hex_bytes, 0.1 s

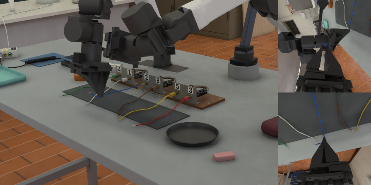R -125 434 1241, -12 97 -21, 65 -8 -75, 0. L -70 311 1195, -70 25 67, -11 89 -45, 11. Camera 1293, -1 33 94, 100 4 0

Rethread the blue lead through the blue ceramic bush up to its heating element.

8257E685684A887851BD1800800800800800800E69
